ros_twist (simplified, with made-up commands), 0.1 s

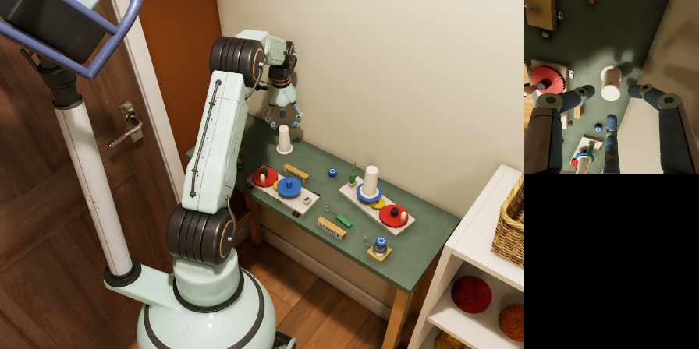R 569 58 123, -1 -1 -100, 82 -57 0, 55, tips 0 -36 146, 31 18 147, -30 18 147. Camera -491 -406 1100, 61 32 -73, 39 -92 -8

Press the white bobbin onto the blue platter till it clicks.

twist: {linear: {x: 0.000, y: 0.000, z: 0.000}, angular: {x: 0.00, y: 0.00, z: 0.00}}
gripper: {position: 0.055}
thumb: {thumb_x: 0.000, thumb_y: 0.000, thumb_z: 0.000}
index: {index_x: 0.000, index_y: 0.000, index_z: 0.000}
middle: {middle_x: 0.000, middle_y: 0.000, middle_z: 0.000}
